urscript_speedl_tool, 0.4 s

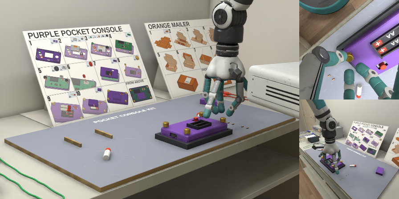R 208 341 1240, 0 100 0, -67 0 74, 22, tips 0 -19 147, 113 -36 129, 11 16 147, -11 15 147, -111 -36 131. Base. Camera 424, 1 25 97, 100 -2 0

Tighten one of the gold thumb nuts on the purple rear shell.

speedl(in_tool([-0.001, -0.002, 0.002, 0.00, 0.00, -1.95]), a=5)
rq_move(220)
set_thumb([0.000, 0.000, 0.000])
set_index([0.000, 0.000, 0.000])
set_middle([0.000, 0.000, 0.000])
set_ring([0.000, 0.000, 0.000])
set_little([0.000, 0.000, 0.000])
set_base([0.000, 0.000, 0.000])
